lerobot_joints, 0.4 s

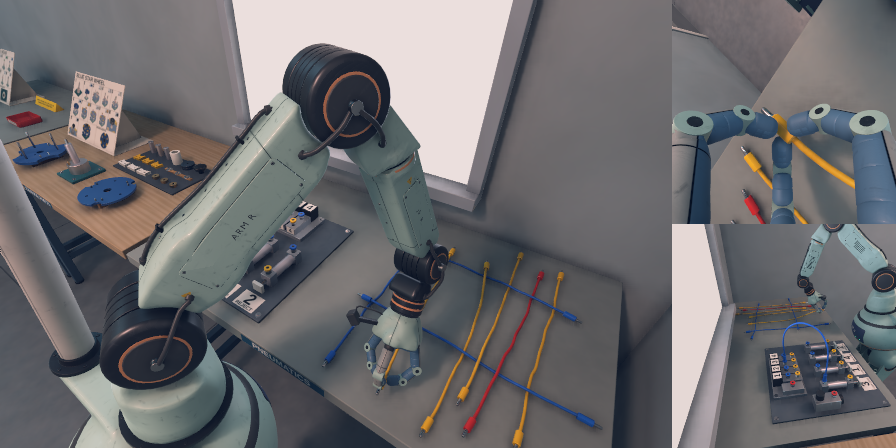R joints 31 35 119 -20 50 -19, 222 -233 41, -53 -4 -85, 84 7 -53, 12, tips 0 -15 130, 12 5 132, -13 5 132. Torso joints 303. Base. Camera -120 -369 693, 65 46 -60, 57 -82 -1
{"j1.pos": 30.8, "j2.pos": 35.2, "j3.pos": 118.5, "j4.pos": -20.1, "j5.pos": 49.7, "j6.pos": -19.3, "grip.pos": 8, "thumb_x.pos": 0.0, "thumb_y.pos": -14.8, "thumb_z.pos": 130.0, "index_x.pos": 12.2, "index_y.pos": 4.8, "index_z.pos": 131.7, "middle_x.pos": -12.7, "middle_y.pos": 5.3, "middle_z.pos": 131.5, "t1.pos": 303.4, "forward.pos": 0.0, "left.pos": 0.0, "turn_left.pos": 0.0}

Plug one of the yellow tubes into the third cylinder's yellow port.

{"j1.pos": 29.6, "j2.pos": 33.6, "j3.pos": 116.7, "j4.pos": -16.7, "j5.pos": 53.6, "j6.pos": -18.6, "grip.pos": 0, "thumb_x.pos": 0.0, "thumb_y.pos": -12.7, "thumb_z.pos": 129.0, "index_x.pos": 1.2, "index_y.pos": 1.5, "index_z.pos": 124.7, "middle_x.pos": -1.7, "middle_y.pos": 1.9, "middle_z.pos": 124.6, "t1.pos": 303.5, "forward.pos": 0.0, "left.pos": -0.2, "turn_left.pos": 0.0}
